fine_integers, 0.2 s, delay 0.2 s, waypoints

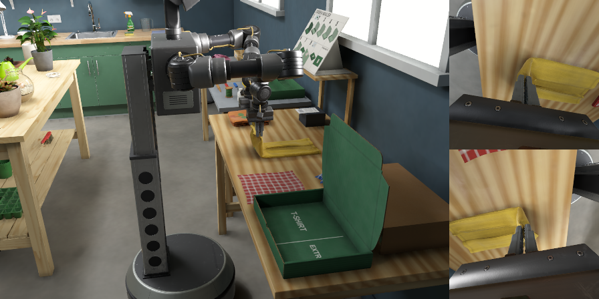R 397 -64 947, 2 14 -99, -100 0 -2, 6. L 396 88 946, 2 -14 -99, 100 0 2, 4. Base. Camera -3 -1778 1658, 13 90 -41, 99 -15 -2
39739,-6371,94746,-21448,21335,1256,552,39582,8757,94637,21353,21431,-1346,360,0,0,0

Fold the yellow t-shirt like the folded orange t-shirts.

43554,-6406,97983,-21541,21430,1480,710,43456,8791,97818,21413,21506,-1490,55,0,0,-8
